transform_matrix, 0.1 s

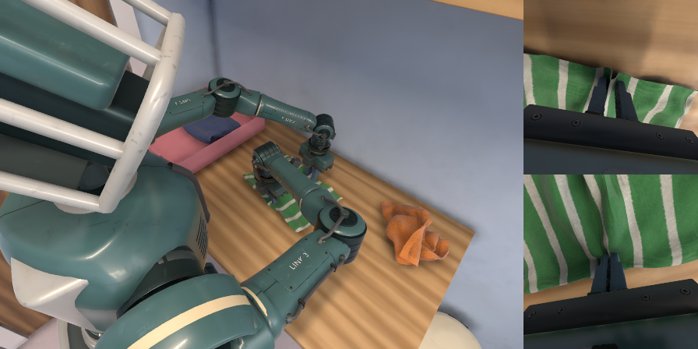R 417 129 775, 16 1 -99, 9 -100 0, 2. L 583 145 775, -3 1 -100, 9 -100 -1, 15. Base. Camera 78 -320 1475, 38 58 -72, 85 -53 2
right matrix: 0.982 0.088 0.165 0.417 0.087 -0.996 0.012 0.129 0.165 0.002 -0.986 0.775; gripper: 0.002
left matrix: 0.996 0.087 -0.030 0.583 0.087 -0.996 0.008 0.145 -0.029 -0.011 -1.000 0.775; gripper: 0.015
base: 0.000 0.000 0.000

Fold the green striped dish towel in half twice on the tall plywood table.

right matrix: 0.983 0.088 0.161 0.417 0.087 -0.996 0.009 0.129 0.161 0.005 -0.987 0.771; gripper: 0.000
left matrix: 0.995 0.087 -0.039 0.582 0.087 -0.996 0.005 0.144 -0.038 -0.008 -0.999 0.771; gripper: 0.020
